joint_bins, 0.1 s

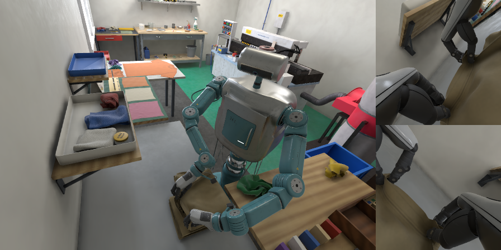R joints 77 -5 -97 65 19 -76 96, 605 49 68, 27 -5 -96, 95 -16 27, 0, tips 20 40 124, 22 56 126, 3 51 124. L joints 57 30 -46 56 100 -46 -61, 648 181 67, 22 -30 -93, -56 74 -37, 0, tips 16 -35 125, 21 -50 125, 5 -48 126. Torso joints 307. Base. Camera 933 413 860, -55 -58 -59, -76 65 7

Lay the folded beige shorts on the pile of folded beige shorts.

128 128 128 128 128 128 128 0 128 128 128 128 128 128 128 128 128 128 128 128 128 128 128 128 0 128 128 128 128 128 128 128 128 128 128 128 128 128
